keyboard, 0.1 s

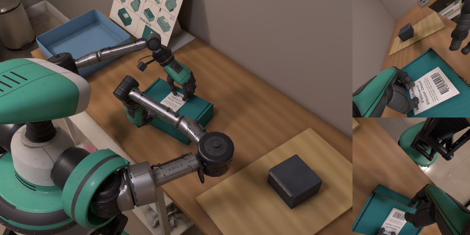R -143 1024 899, 50 59 63, -49 80 -36, 5, tips 15 32 125, 15 62 126, 7 44 75, -10 40 66, -21 39 59. L -56 1067 1024, -1 100 0, -83 0 56, 27, tips 15 -26 124, 21 -68 126, 4 -68 125, -13 -68 122, -27 -70 110. Base. Camera 1157, -5 76 65, 100 6 0

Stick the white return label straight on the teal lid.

R> d16 r7 s13 k2 e4 j1 L> a5 s7 z3
